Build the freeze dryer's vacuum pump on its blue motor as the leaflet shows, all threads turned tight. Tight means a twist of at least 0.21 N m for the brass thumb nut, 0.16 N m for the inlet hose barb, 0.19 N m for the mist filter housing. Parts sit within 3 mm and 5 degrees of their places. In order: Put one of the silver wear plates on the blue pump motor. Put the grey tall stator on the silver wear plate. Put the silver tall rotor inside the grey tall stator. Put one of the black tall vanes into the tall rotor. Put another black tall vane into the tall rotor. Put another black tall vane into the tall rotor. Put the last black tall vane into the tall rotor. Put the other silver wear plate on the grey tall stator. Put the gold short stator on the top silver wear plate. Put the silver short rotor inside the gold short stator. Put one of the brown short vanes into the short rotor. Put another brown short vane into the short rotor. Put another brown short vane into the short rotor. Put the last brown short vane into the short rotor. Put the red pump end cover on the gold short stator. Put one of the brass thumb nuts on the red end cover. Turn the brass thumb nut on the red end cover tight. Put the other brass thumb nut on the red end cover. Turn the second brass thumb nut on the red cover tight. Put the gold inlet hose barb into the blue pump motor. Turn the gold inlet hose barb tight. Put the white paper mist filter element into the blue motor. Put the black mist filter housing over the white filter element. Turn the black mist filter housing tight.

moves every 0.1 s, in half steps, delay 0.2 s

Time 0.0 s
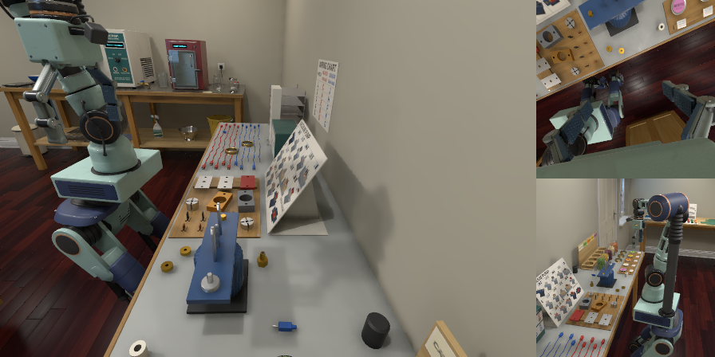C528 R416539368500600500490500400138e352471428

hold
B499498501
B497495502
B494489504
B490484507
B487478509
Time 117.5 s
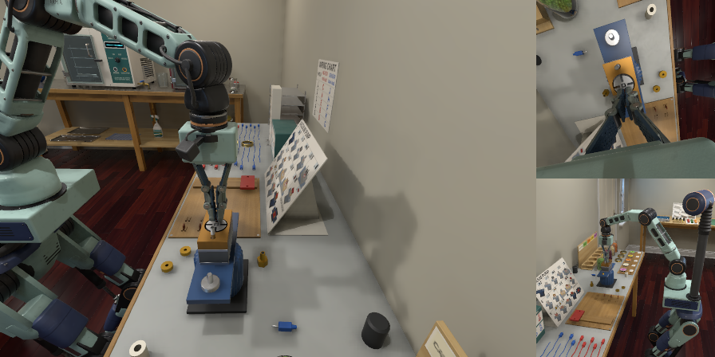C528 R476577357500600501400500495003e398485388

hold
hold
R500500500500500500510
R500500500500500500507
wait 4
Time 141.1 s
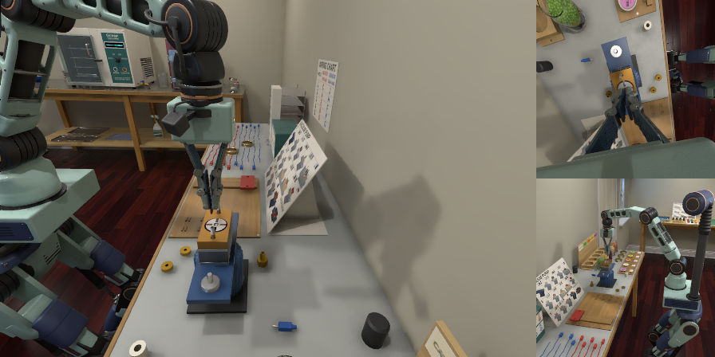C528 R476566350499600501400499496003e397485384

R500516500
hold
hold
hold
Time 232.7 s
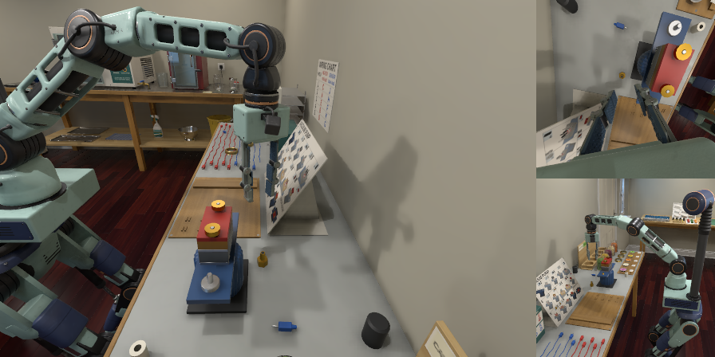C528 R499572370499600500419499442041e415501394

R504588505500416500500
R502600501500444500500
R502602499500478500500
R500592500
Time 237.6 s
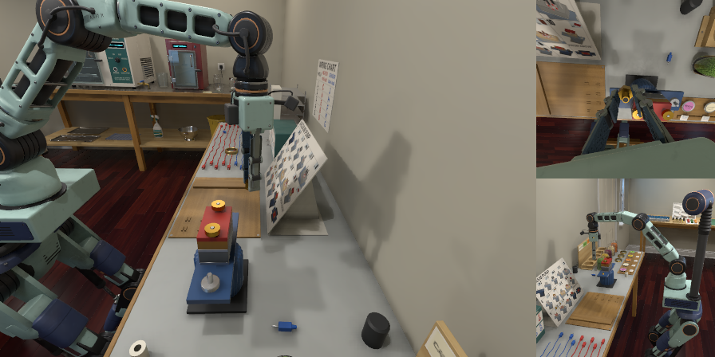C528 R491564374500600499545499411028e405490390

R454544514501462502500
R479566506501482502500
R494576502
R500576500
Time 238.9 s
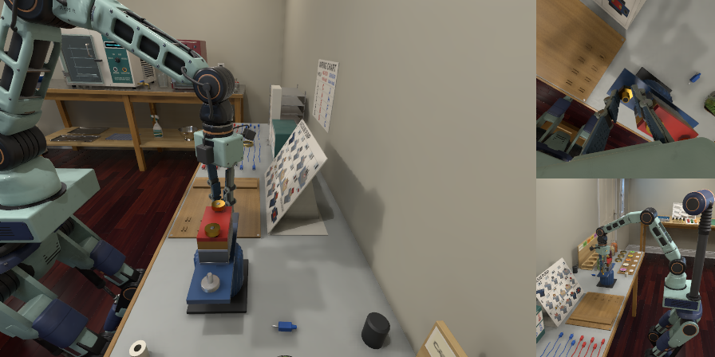C528 R475587379500600500581500441028e396483390

R498508499
R500508500
R500510500501498502500
R500510500
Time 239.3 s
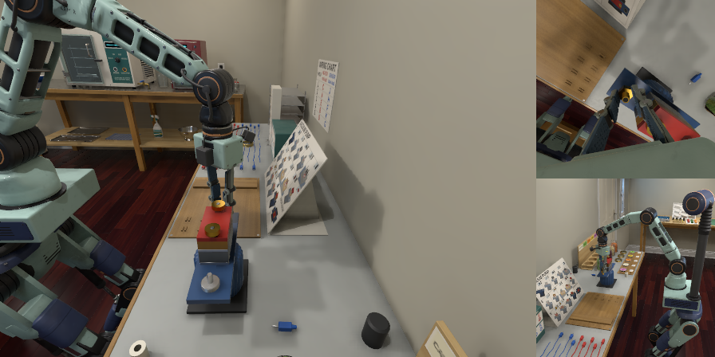C528 R475588378500600500581500441028e396483390

R500508500500500500500
R500508500
R500508500
R500500500
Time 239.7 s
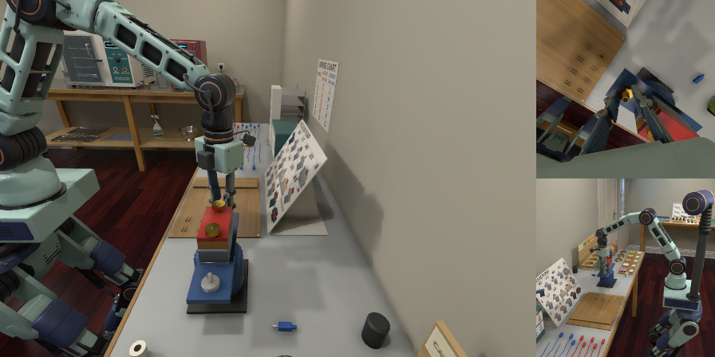C528 R475591378499600500581501442028e397484390

hold
hold
hold
hold
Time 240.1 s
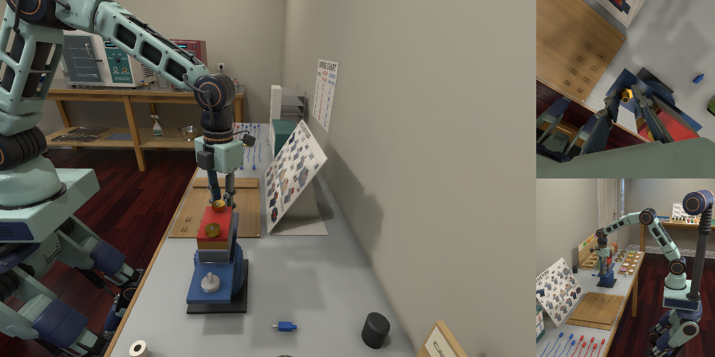C528 R475591378499600500581500442028e397484390

hold
R501500502500548500500
R501500502500596500500
R501500502499614498500
R500500500499614498500
R500500500500614500500
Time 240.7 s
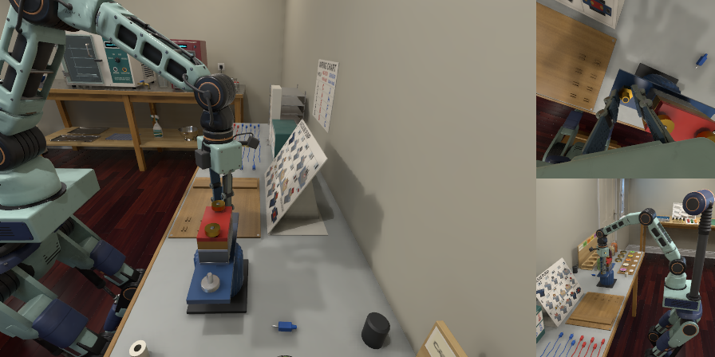C528 R475591378499600500556501417028e397484392

R500500500500616500500
R500500500500616500500
R500498500499614498500
R500498500499614498500
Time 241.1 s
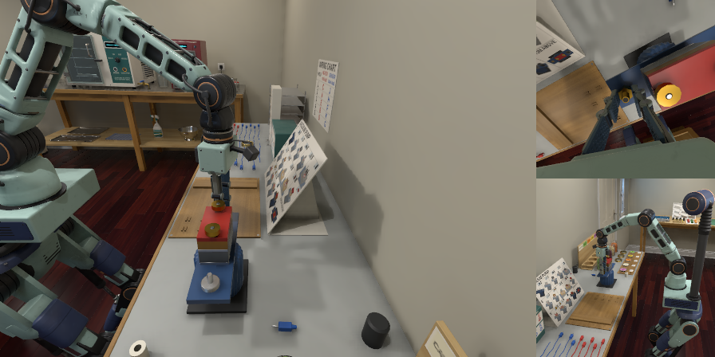C528 R475591379499600500474500404028e398485397

R500498500499614498500e507510536
R502498499500614500500
R500498500500612500500
R500498500499614498500
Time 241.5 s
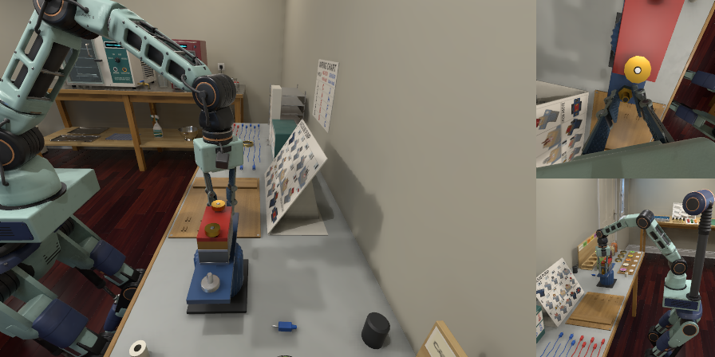C528 R475591379500600500409500459028e399487404

R500498500498614499500
R500498500498614499500
R500498500499614498500
R500498500499614498500
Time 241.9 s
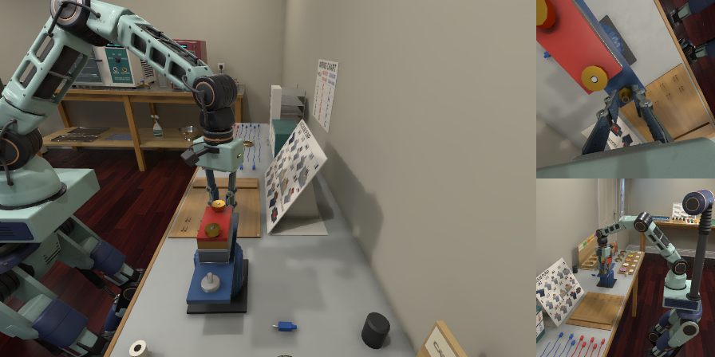C528 R475591379499600500409499542027e401489411

R500498500499606498510
R500498500500566500509
R500498500498522501500
R500500500
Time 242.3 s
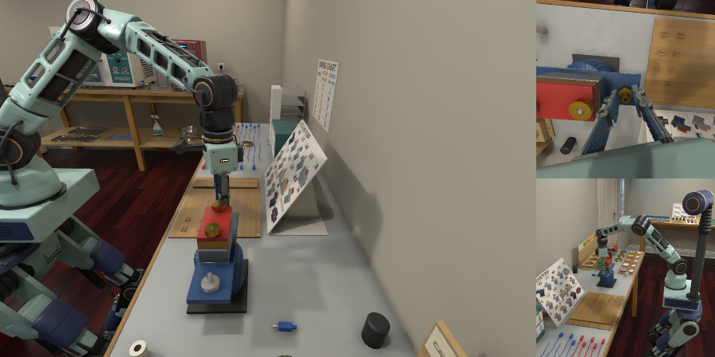C528 R475591378499600500471500596027e402493417

R500500500500492500500
R500500500500452500500e498494492
R500502500500412500500
R500502500500394500500
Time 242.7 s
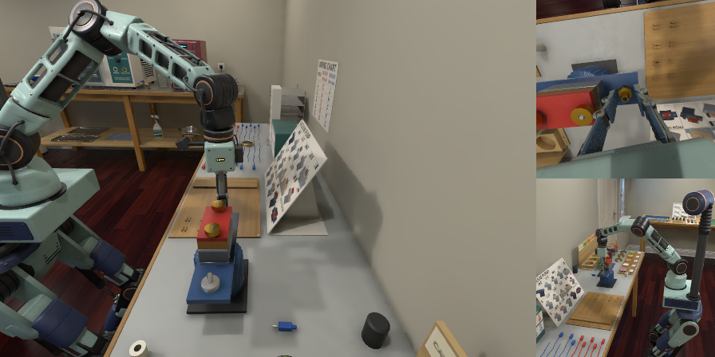C528 R475591379499600500479500598036e402493418

R498500499501388502500
R499500498501388502500
R500500500500390500500
R500500500500390500500
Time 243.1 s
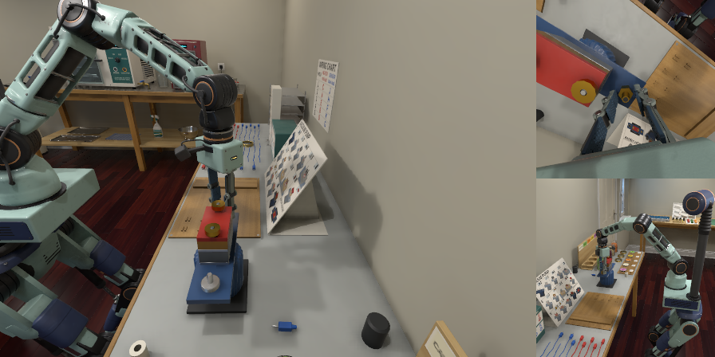C528 R475591378499600500418499557036e401490412

R500500500501390502500
R500500500501388502500
R500500500500390500500
R500500500500390500500e494494479
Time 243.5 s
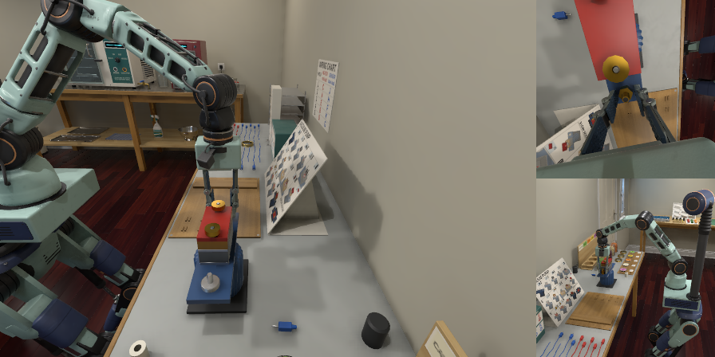C528 R475591378499600500403499476036e400487405

R500500500501390502500
R500500500501390502500
R500500500500388500500
R498500501500390500500
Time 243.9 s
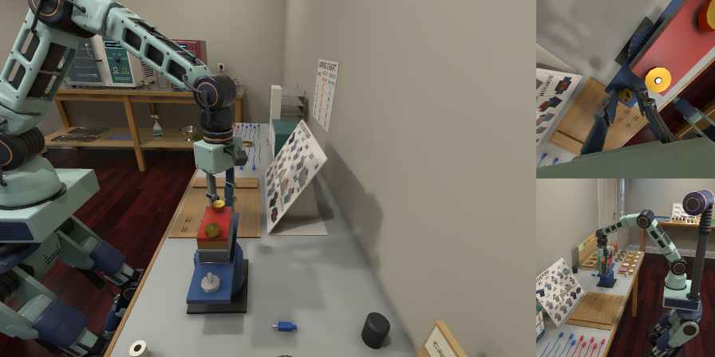C528 R475591379499600500453499412036e398486399

R500500500501388502500
R500500500501388502500
R500502500501388502500
R500500500500388500500
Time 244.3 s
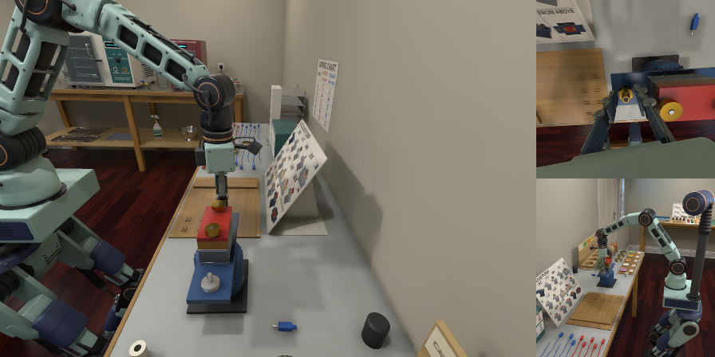C528 R475591379499600500535500406036e397484393

R500500500500390500500
R500500500500388500500
R500500500501388502500e499500482
R500500500501388502500
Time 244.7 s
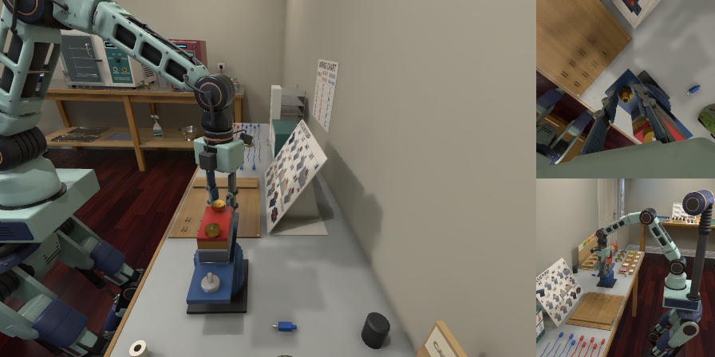C528 R475591379499600499593500464036e397484388

R500502500502388501500
R499502498502392499500
R500500500500396500482
R501498502500436500500
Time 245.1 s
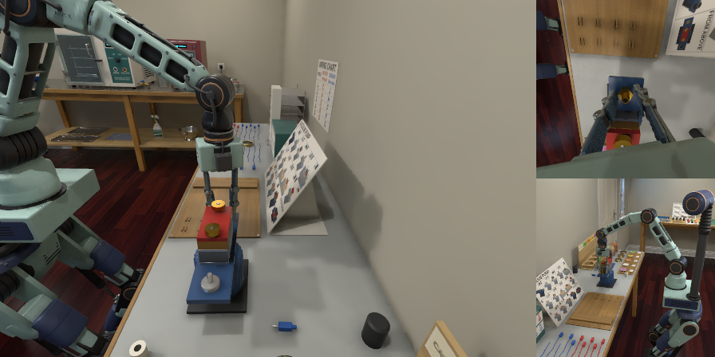C528 R475591379499600500589501546036e396484383

R500500500500478500500
hold
hold
hold
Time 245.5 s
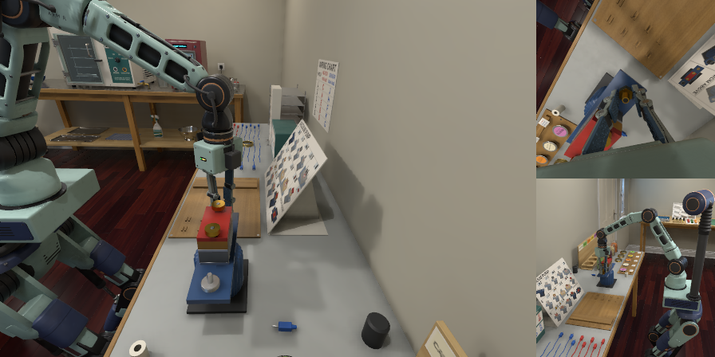C528 R475591379499600500556501583028e396484380

R500500500500508500500
R500500500500546500500
R500500500500590500500
R500500500500608500500
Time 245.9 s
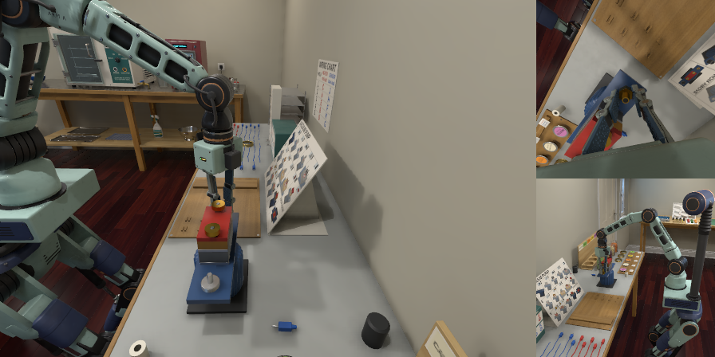C528 R475591379499600500558501582028e396484380

R500500500499612498500
R500500500499610498500
R500500500499612498500
R500500500499612498500e504500532
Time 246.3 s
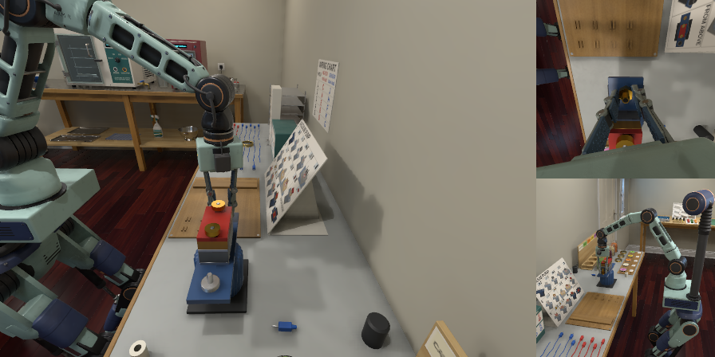C528 R475591379499600500598501521028e396484384

R500500500499610498500
R500500500498612499500
R500498500498610501500
R500498500498610501500
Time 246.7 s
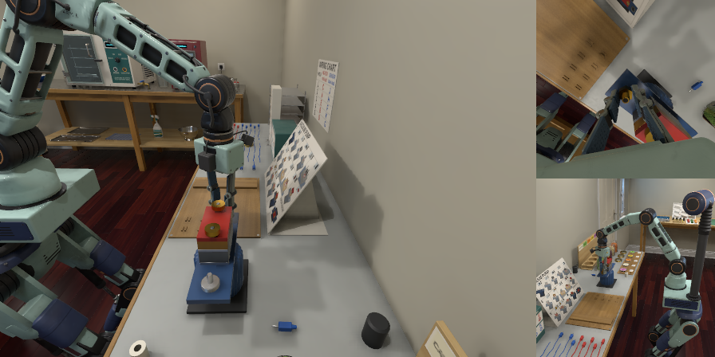C528 R475591379499600500580501440028e397484390

R500498500498610499500
R500498500498612499500
R500498500498610499500
R500498500498612501500
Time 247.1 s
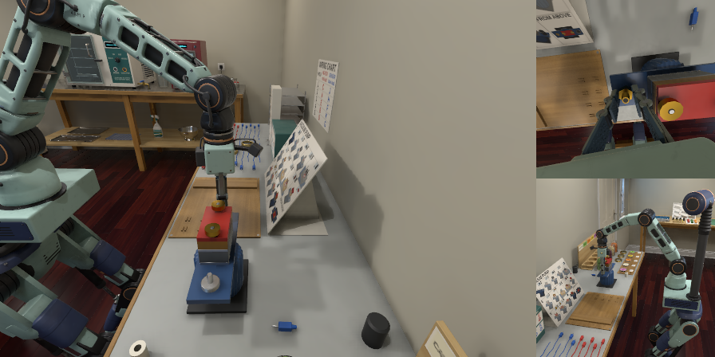C528 R475591378499600500509501400028e398485395

R500498500498614501500
R500498500498612499500
R500498500498610499500
R500498500500608500500e507510536
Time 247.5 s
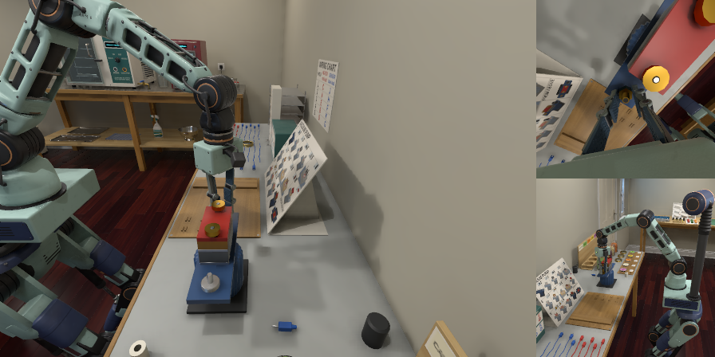C528 R475591378499600500431500428028e399486401

R501496502500610500500
R501496502498610499500
R501496502499612498500
R501496502499610498500
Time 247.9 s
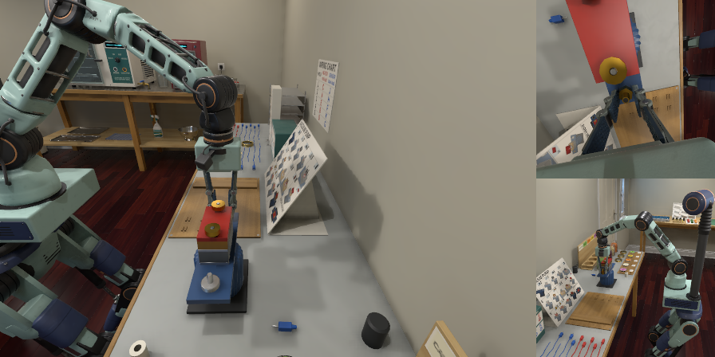C528 R475591378499600500400499503028e400488408

R501496502499610498500
R501496502499612498500
R501496502499604498500
R502496501498562499500
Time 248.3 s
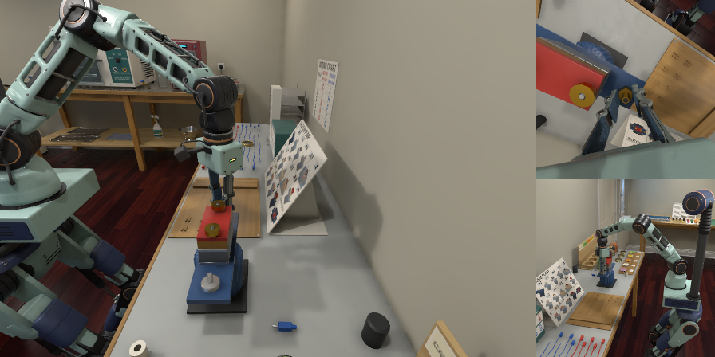C528 R475592378499600500436499577028e402491414

R502496501498520499500
hold
R502496501499500498500
R500500500500500500500
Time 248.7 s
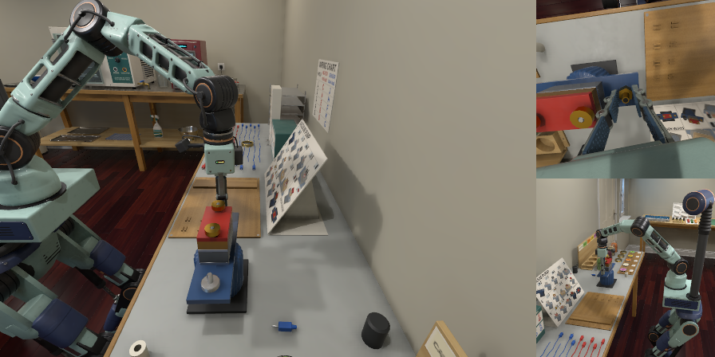C528 R475592378499600500481500598028e403494418

hold
hold
hold
R500500500500500500500
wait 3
R500500500500500500510
R500500500500500500508
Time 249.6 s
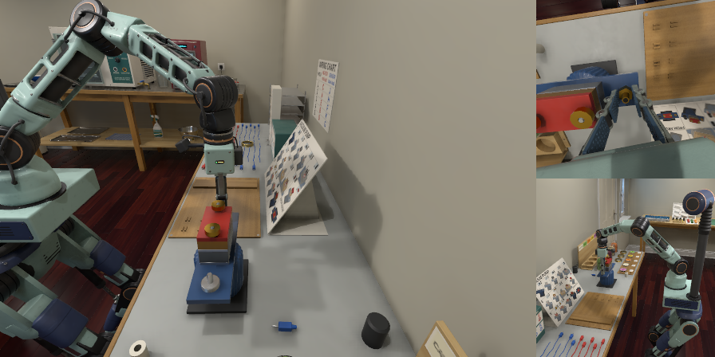C528 R475592378499600500482500598028e403494418

hold
hold
hold
R500500500500470500500
